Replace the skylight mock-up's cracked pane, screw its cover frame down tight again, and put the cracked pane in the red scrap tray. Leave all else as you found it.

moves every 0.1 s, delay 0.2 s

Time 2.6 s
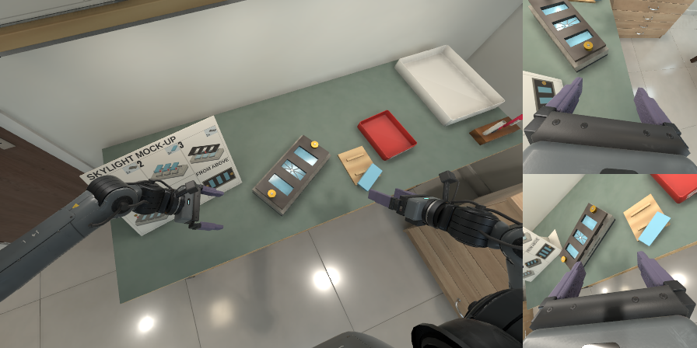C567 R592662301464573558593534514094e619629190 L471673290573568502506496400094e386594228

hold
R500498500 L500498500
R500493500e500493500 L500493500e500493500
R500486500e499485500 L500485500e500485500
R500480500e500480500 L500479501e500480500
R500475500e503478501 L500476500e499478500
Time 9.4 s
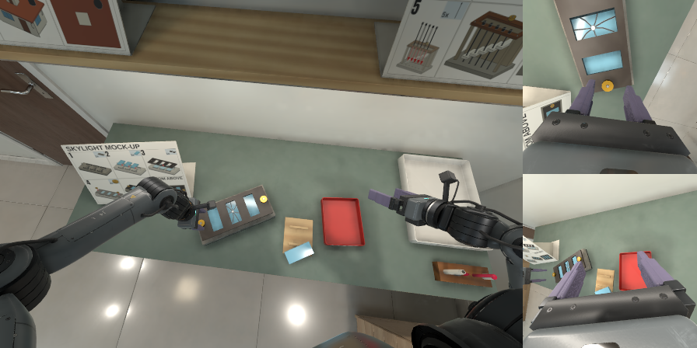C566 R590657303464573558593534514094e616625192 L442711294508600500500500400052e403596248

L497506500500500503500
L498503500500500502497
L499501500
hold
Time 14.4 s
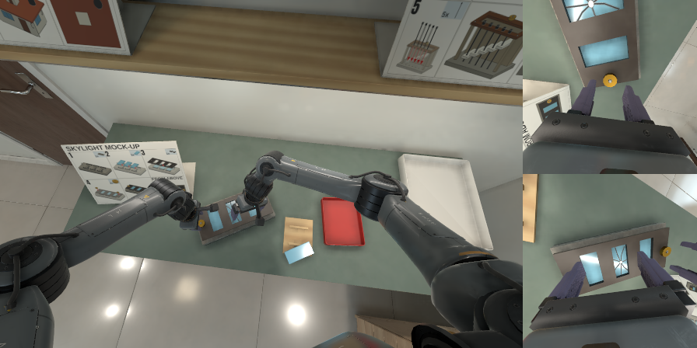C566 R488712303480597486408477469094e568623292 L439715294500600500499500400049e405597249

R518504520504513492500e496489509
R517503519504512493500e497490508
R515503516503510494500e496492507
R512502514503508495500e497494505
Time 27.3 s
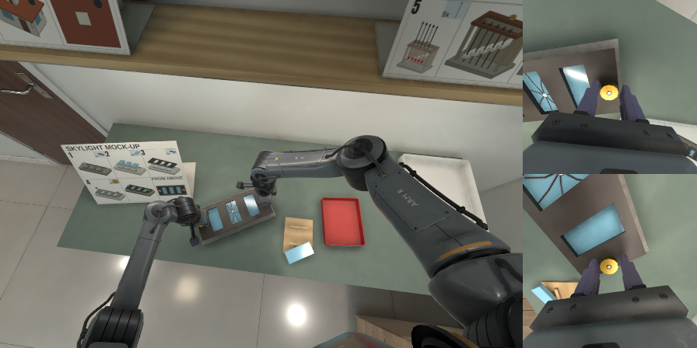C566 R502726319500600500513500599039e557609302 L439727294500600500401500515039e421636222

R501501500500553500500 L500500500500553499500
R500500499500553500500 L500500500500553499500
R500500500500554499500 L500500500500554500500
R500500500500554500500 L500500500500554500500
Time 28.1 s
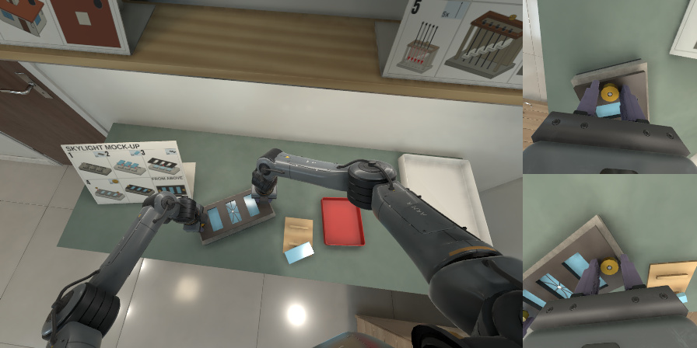C566 R502726319500600500597500476039e563621294 L439727294500600500526500597039e412624232

R500500500500553500500 L501500500500553500500
R500501500500554500500 L501500500500554500500
R500501500500554499500 L500500500500554500500
R500500500500554500500 L500500500500554500500
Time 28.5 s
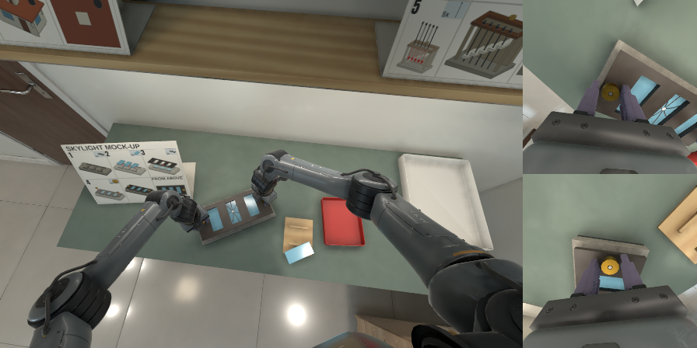C566 R502726319500600500548500412039e564627288 L439727294500600500589500546039e410619237

R499500500500554500500 L500500501500554500500
R500500500500554500500 L501500500500554500500
R500500500500554500500 L500499500500554500500
R500500500500553500500e499510485 L500499500500553500500
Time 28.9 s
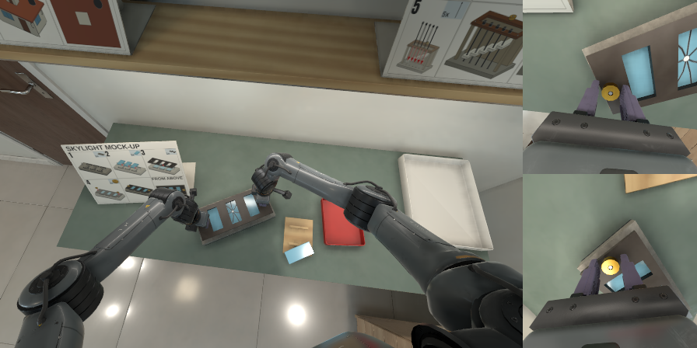C566 R502726319500600500467500406039e564633282 L439727294500600500594500465039e410613242

R500500500500553500500 L500500500500553500500
R500500500500554500500 L500500501500554500500
R500501499500550500479 L500500500500551500479
R500500500500532500500 L499500499500532500500
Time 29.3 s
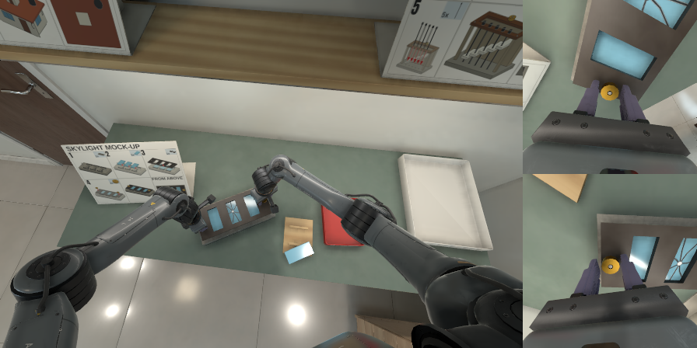C566 R502726319500600500408500462039e563638274 L439727294500600500537500407039e411607247

R500500500500513500500 L500500500499512500500
L500500501499503500500
hold
hold
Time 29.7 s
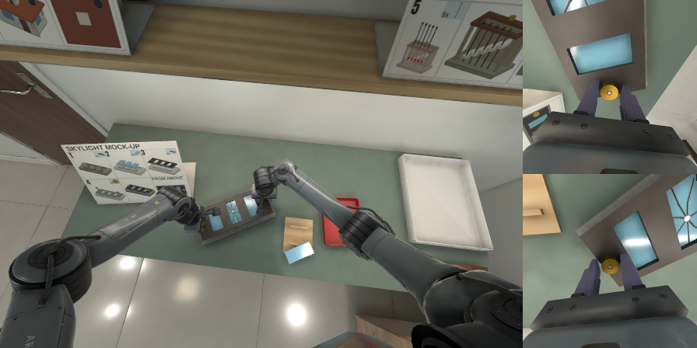C566 R502727319499600499400499502028e563640270 L439727294500600500497500400029e412604249

hold
hold
R500500500501477499500 L500500500500477500500
R500500500501453500500 L500500500500454500500
R500500500500446500500 L500500500500446500500
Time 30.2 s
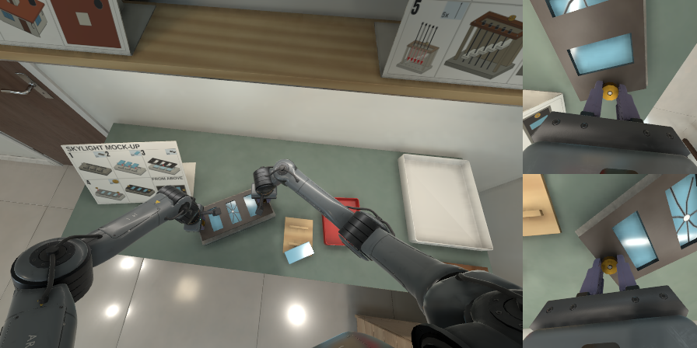C566 R502727319500600500400500496027e563639272 L439727294500600500502500400027e411605248

R500500500500446500500 L500500500500446500500
R500500500501446500500 L500500500501446500500
R501500500501446500500 L500500500500446500500
R501500500500446500500 L500500500500446500500
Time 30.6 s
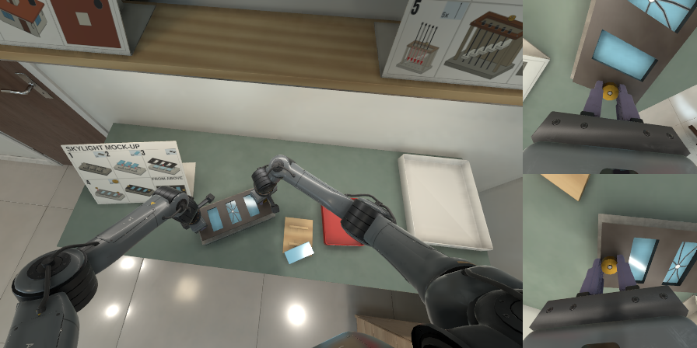C566 R502727319500600500435500424027e564634280 L439727294500600500575500433027e410612243

R501500501500446500500 L500500500500446500500
R501500501501446500500 L499500500500446500500
R501500501501446500500 L499500500500446500500
R501500501500446500500 L499500500500446500500
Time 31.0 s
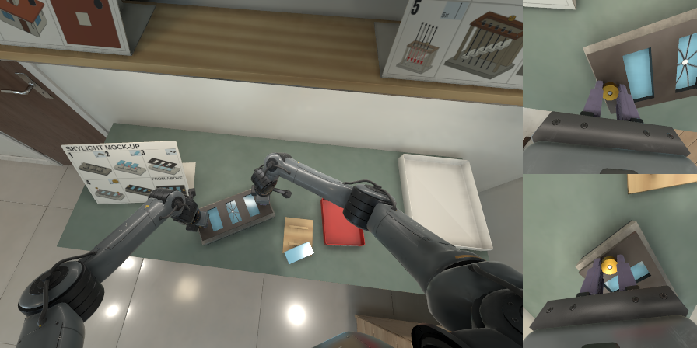C566 R502727319500600500513500401027e564628287 L439727294500600500599500511027e410618238

R501500501500446500500 L499500500500446500500
R501500501501446500500 L499500500500446500500
R501500501501446500500 L499500500500446500500
R501500501500446500500 L499500500500446500500
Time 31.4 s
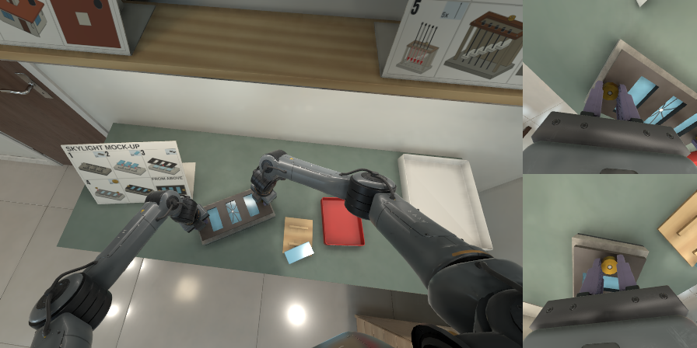C566 R502727319500600500582500443027e562623292 L439727294500600500558500581027e412624233

R500500501500446500500 L499500500500446500500
R500500501500446501500e495484512 L499500500500446500500
R500500501500446501500 L499500500500446500500
R500500501500446500500 L499500500500446500500
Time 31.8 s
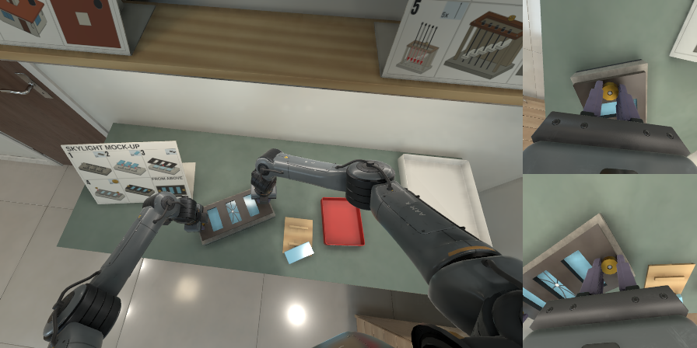C566 R502726319500600500597500523027e560617297 L440727294500600500479500598027e415629228

R500500501500446500500 L499500499500446500500
R500500501500446501500 L499500499500446500500
R500500501500446501500 L499500499500446500500
R500500501500446500500 L499500499500446500500
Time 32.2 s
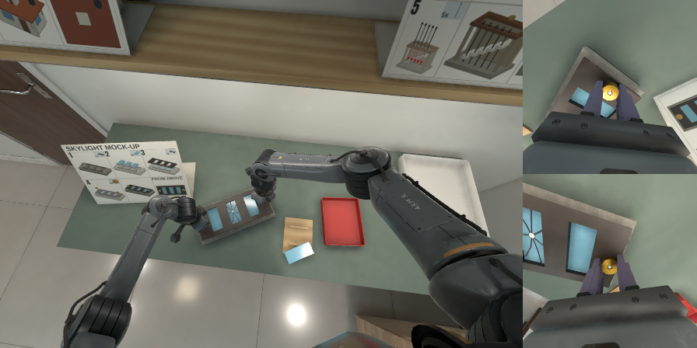C566 R502726319500600500548500588027e557610301 L439727294500600500413500550027e420635223

R500500501500446500500 L499500499500446500500e514511489
R500500501500446500500 L500500499500446500500
R500500500500449500512 L500500499500450500512
R500500500500466500500 L500500499500467500500
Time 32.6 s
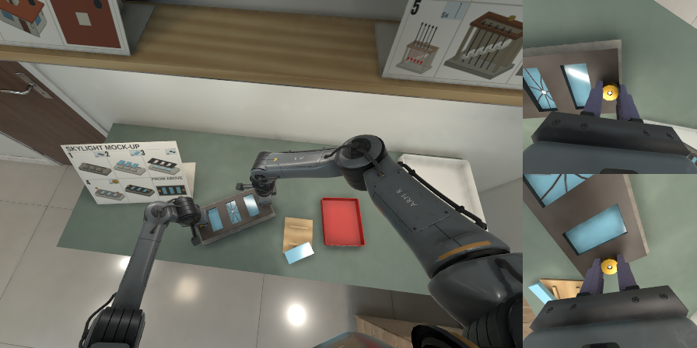C566 R502726319500600500477500597027e554606303 L439727294500600500402500479027e425639219

R500500500500484500500 L500500499500485500500
R500500500500496500500
R498500499500502501500 L500500499500501500500
hold
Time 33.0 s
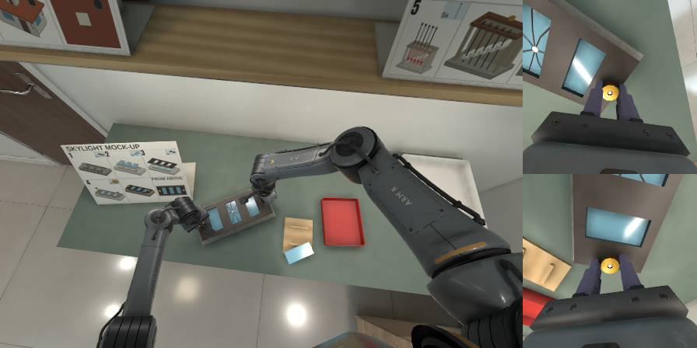C566 R503726319500600500431500572039e550601305 L439727294500600500427500432032e430642215

L502499502500502500500
hold
L500500500
hold
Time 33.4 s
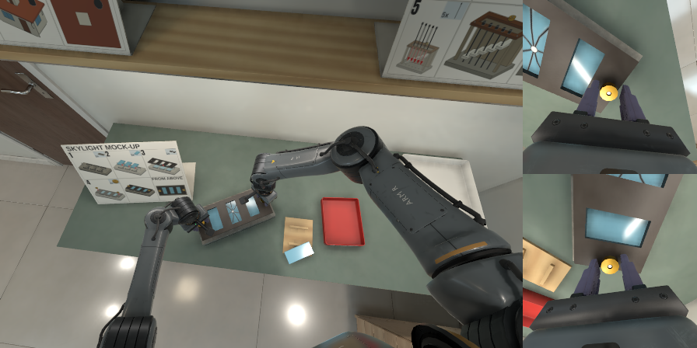C566 R502726319500600500432500573039e551602305 L439726294500600500425500434039e430642215

hold
hold
R499500500500523500500 L500500501500523500500
R499500500500546500500 L500500500500546500500
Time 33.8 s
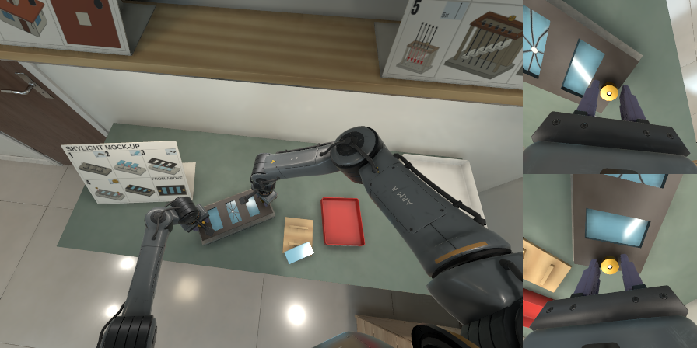C566 R502726319500600500432500574039e551602305 L439726294500600500425500434039e430642215

R501500500500553499500 L499499501500553500500
R501500500500554499500 L500500500500554499500
R500500500500554500500 L500500500500554499500
R500500500500554500500 L500500500500554500500
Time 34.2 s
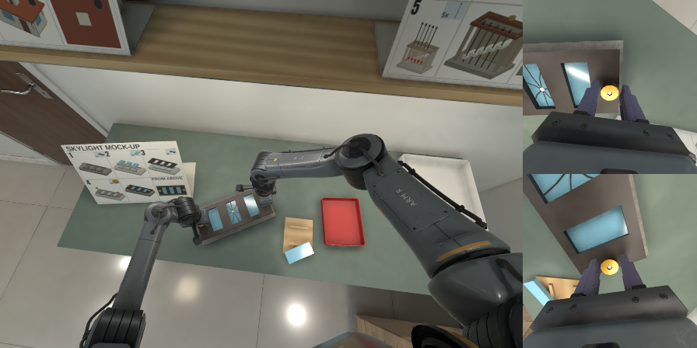C566 R502726319500600500502500600039e555608302 L439726294500600500400500505039e423637221

R501500500500554500500 L500500500500554500500
R500500500500554500500 L500500500499553500500
R499500500500554500500 L500499500499553500500
R500500500500554500500 L499499500500554500500
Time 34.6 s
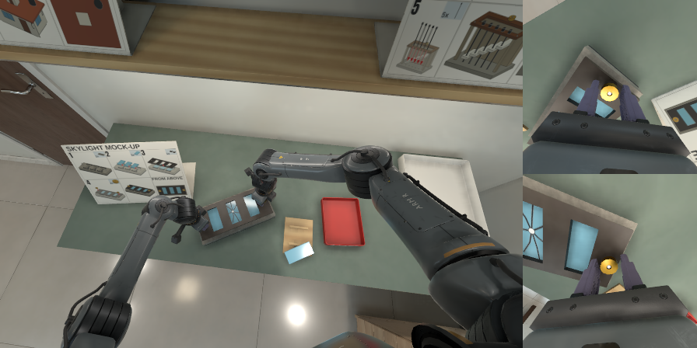C566 R502726319500600500576500565039e559614299 L439727294500600500437500577039e417631226

R500501500500554500500 L500500500500554500500
R500501500500553500500 L501500500500554500500
R500500500500553500500 L500500500500554500500
R500500500500554499500 L499500500500554500500
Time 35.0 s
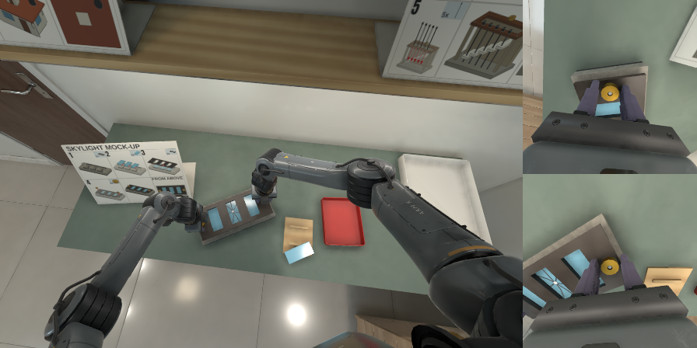C566 R502726319500600500599500487039e562620295 L439726294500600500515500599039e413626231

R500500500500554499500 L500500500500553500500
R500500500500554500500 L500499500500554500500
R500500500500554500500 L501500500500554500500
R500500500500554500500 L501500500500554500500
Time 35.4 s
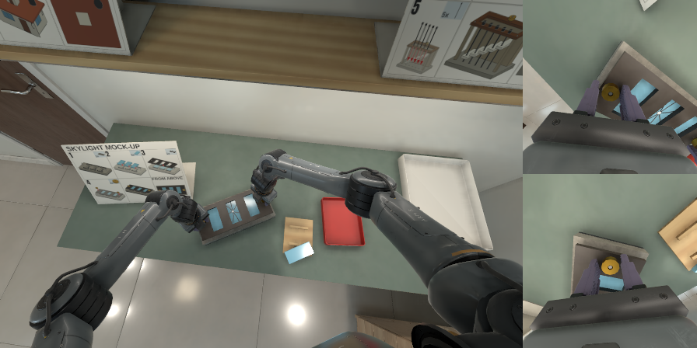C566 R502726319500600500557500418039e563625290 L439726294500600500584500555039e410620236

R499500500500553500500 L500500500499553500500
R500500499500553500500 L500500501499553500500
R500500500500554500500 L500499501500554499500
R500501500500554500500 L500499500500554499500
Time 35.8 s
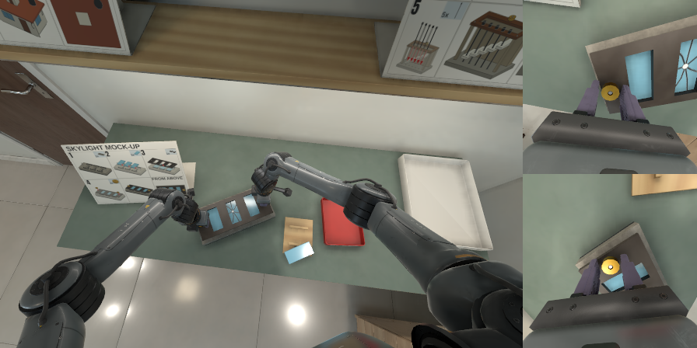C566 R502726319500600500477500403039e564631284 L439727294499600500597500475039e410614241

R499501500500554500500 L500500499500554500500
R500500500500554499500e499511484 L500500500500554500500
R501500500500554499500 L500500500500554500500
R499500500501550500479 L500500500500550500479
